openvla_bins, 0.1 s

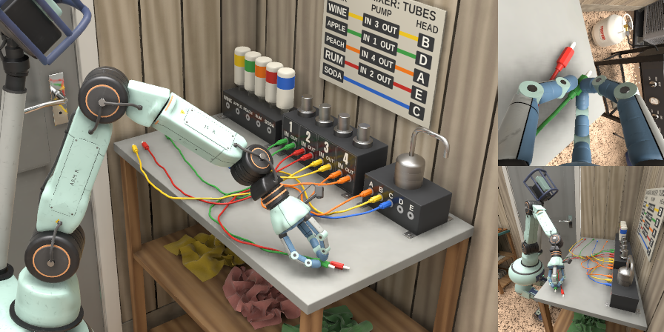R 156 199 1597, 60 80 -3, -20 12 -97, 8, tips 0 -13 146, 6 4 143, -12 9 146. Base. Camera 975, 1 -88 -48

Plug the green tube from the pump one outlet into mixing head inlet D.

128 125 127 128 128 128 0 128 128 128 128 128 128 128 128 128 128 128 128
